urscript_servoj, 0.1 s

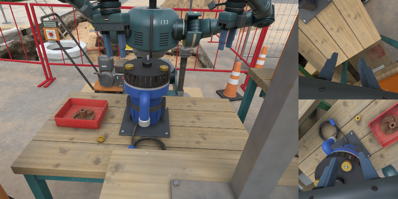R joints 131 25 -112 82 -55 86 76, 498 -107 1051, 11 9 -99, -42 -90 -13, 44. L joints 129 63 -94 109 -62 112 -88, 362 294 1052, 0 -1 -100, -67 75 -1, 44. Torso joints 264. Base. Camera 1110 24 1260, -85 -2 -53, -4 100 3
servoj([2.2884, 0.4418, -1.9485, 1.4227, -0.9664, 1.5010, 1.3222]) # right
rq_move(153) # right
servoj([2.2515, 1.1015, -1.6487, 1.8991, -1.0818, 1.9503, -1.5291]) # left
rq_move(153) # left
set_torso([0.264])
set_base([0.000, 0.000, 0.0000])

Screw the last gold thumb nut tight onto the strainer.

servoj([2.2280, 0.5601, -1.9016, 1.4390, -1.0373, 1.4407, 0.9982]) # right
servoj([2.2515, 1.1007, -1.6488, 1.8987, -1.0819, 1.9506, -1.5288]) # left
set_base([0.000, 0.000, 0.0001])
